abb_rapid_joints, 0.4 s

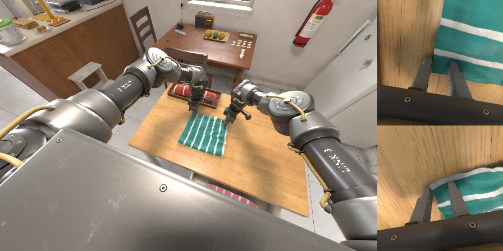R joints 79 -11 -131 36 -52 27 60, 621 -30 854, -1 10 -99, -100 0 1, 27. L joints 83 7 -127 54 -55 16 -126, 617 181 853, -2 0 -100, -100 -1 2, 28. Torso joints 839. Base. Camera 113 26 1521, 50 20 -84, 37 -93 0
T_ROB_R: MoveAbsJ [79.4,-11.3,-130.7,35.8,-51.7,26.8,59.9], vmax, fine, tool0;
T_ROB_R: g_MoveTo 26.9;
T_ROB_L: MoveAbsJ [82.7,7.2,-126.6,53.7,-55.3,15.8,-126.1], vmax, fine, tool0;
T_ROB_L: g_MoveTo 27.9;
Set_torso [838.8];
Set_base [0.0,0.0,0.0];

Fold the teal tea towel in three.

T_ROB_R: MoveAbsJ [79.0,-11.4,-130.8,35.2,-51.8,27.7,59.7], vmax, fine, tool0;
T_ROB_R: g_MoveTo 16.3;
T_ROB_L: MoveAbsJ [82.5,7.2,-126.7,53.6,-55.3,16.3,-126.3], vmax, fine, tool0;
T_ROB_L: g_MoveTo 15.7;
Set_base [0.1,0.0,0.0];
